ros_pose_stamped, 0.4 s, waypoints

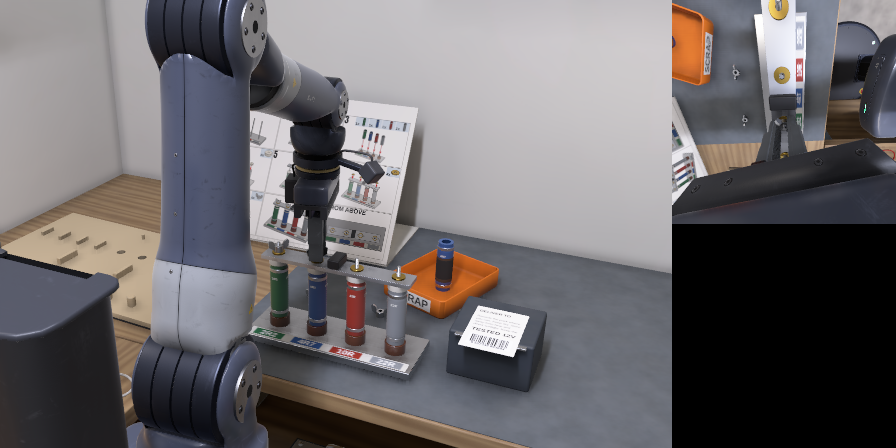R 425 32 154, 0 0 -100, -97 -25 0, 12. Camera -504 -400 652, 84 36 -41, 40 -92 1
pose: {position: {x: 0.4251, y: 0.0316, z: 0.1545}, orientation: {x: 0.791, y: -0.611, z: -0.002, w: 0.001}}
gripper: {position: 0.0123}

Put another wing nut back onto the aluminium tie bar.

pose: {position: {x: 0.4259, y: 0.0312, z: 0.1555}, orientation: {x: 0.789, y: -0.615, z: 0.000, w: -0.001}}
gripper: {position: 0.0243}
